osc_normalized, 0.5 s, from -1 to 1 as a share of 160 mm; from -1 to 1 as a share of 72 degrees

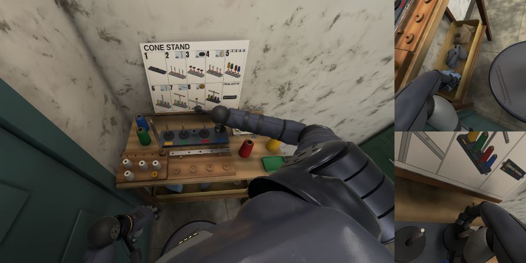R 459 -402 69, -1 -1 -100, 52 -85 0, 49, tips 15 14 124, 24 77 126, 6 79 125, -10 43 56, -22 42 51. L 267 97 -22, -13 25 -96, -34 90 28, 96, tips 15 12 123, 21 -106 124, 4 -106 125, -13 -107 122, -28 -104 102. Base. Head -33 52. Camera 113 -41 661, 52 -33 -79, -54 -84 0

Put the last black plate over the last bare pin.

[-0.004, 0.001, -0.166, 0.000, 0.000, 0.000, 0.29, 0.000, 0.000, 0.000, 0.000, 0.000, 0.000, 0.000, 0.000, 0.000, 0.000, 0.000, 0.000, 0.000, 0.000, 0.000, 0.000, 0.000, 0.000, 0.000, 0.000, 0.000, -1.00, 0.000, 0.000, 0.000, 0.000, 0.000, 0.000, 0.000, 0.000, 0.000, 0.000, 0.000, 0.000, 0.000, 0.000, 0.000, 0.000, 0.000, 0.000, 0.000, 0.000]
